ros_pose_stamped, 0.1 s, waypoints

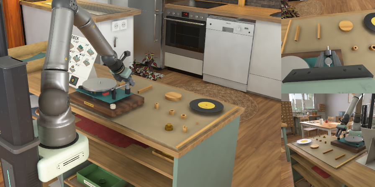R 594 121 125, 64 0 -77, 0 -100 0, 25. Base. Camera -681 -1052 784, 70 60 -38, 66 -75 1
pose: {position: {x: 0.5941, y: 0.1207, z: 0.1254}, orientation: {x: 0.939, y: 0.000, z: 0.343, w: 0.001}}
gripper: {position: 0.0251}
base: {forward: 0.0000, left: 0.0000, turn_left: 0.000}

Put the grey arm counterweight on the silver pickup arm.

pose: {position: {x: 0.5948, y: 0.1207, z: 0.1244}, orientation: {x: 0.940, y: 0.000, z: 0.341, w: 0.001}}
gripper: {position: 0.0381}
base: {forward: 0.0000, left: -0.0002, turn_left: 0.000}
